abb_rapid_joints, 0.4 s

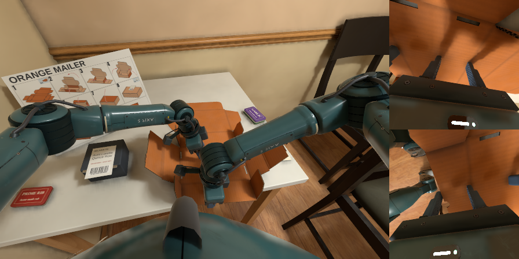R joints 87 23 -118 118 -112 67 10, 326 -60 13, 7 0 -100, 100 3 7, 59. L joints 77 11 -100 74 -91 56 -26, 488 -52 17, 2 -33 -94, 100 4 1, 59. Torso joints 396. Base. Head -3 46. Camera 106 -4 526, 70 -4 -71, -5 -100 0
T_ROB_R: MoveAbsJ [86.8,22.6,-117.9,118.1,-111.7,66.7,9.9], vmax, fine, tool0;
T_ROB_R: g_MoveTo 59.1;
T_ROB_L: MoveAbsJ [76.7,11.2,-100.4,74.0,-90.7,56.4,-26.4], vmax, fine, tool0;
T_ROB_L: g_MoveTo 59.4;
Set_torso [396.5];
Set_base [0.0,0.0,0.0];
Set_head [-2.9,45.7];

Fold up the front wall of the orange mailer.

T_ROB_R: MoveAbsJ [89.4,23.7,-115.7,117.5,-107.6,67.8,6.9], vmax, fine, tool0;
T_ROB_R: g_MoveTo 59.3;
T_ROB_L: MoveAbsJ [75.8,10.7,-101.0,73.2,-91.2,55.7,-26.5], vmax, fine, tool0;
T_ROB_L: g_MoveTo 59.6;
Set_torso [395.0];
Set_base [0.2,-0.1,0.0];
